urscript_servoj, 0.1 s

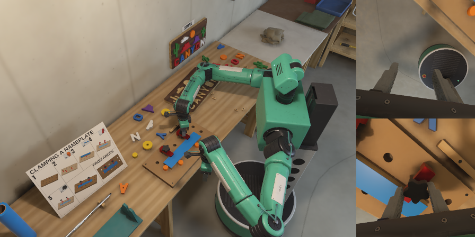R joints 83 15 -81 95 84 -97 60, 553 28 82, -1 1 -100, 32 -95 -1, 43. L joints 120 78 -98 129 -72 103 -130, 402 369 217, 1 2 -100, -4 -100 -2, 62. Torso joints 580. Base. Camera 428 1086 1397, 9 -66 -75, -99 -14 0
servoj([1.4519, 0.2580, -1.4156, 1.6510, 1.4719, -1.6938, 1.0550]) # right
rq_move(155) # right
servoj([2.0942, 1.3556, -1.7027, 2.2453, -1.2632, 1.8027, -2.2671]) # left
rq_move(111) # left
set_torso([0.580])
set_base([0.000, 0.000, 0.0000])

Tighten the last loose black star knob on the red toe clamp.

servoj([1.4358, 0.2601, -1.3975, 1.6505, 1.4711, -1.7073, 1.5388]) # right
rq_move(177) # right
servoj([2.0956, 1.3553, -1.7016, 2.2466, -1.2617, 1.8037, -2.2651]) # left
set_base([0.000, 0.000, -0.0001])
